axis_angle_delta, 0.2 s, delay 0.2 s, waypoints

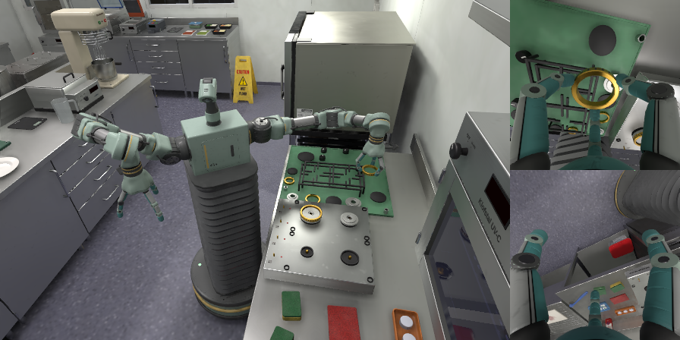R 416 -345 353, 0 0 -100, 0 100 0, 142, tips 0 -82 147, 71 41 147, -71 41 147. L 357 628 174, 0 0 -100, 99 13 0, 66, tips 0 42 146, 36 -21 146, -35 -20 146. Base. Camera 1297 -248 1080, -76 26 -60, 35 93 -5

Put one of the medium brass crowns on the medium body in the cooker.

right position: 0.0 -0.1 0.0; rotation: 0.63 -0.77 0.08 0.1
left position: 7.2 -9.1 -1.0; rotation: -0.91 -0.38 -0.17 0.3; gripper: 5.0; thumb: 0.0 -1.4 -0.3; index: -1.9 1.1 -0.5; middle: 1.7 1.0 -0.5
base: 0.0 0.0 0.0
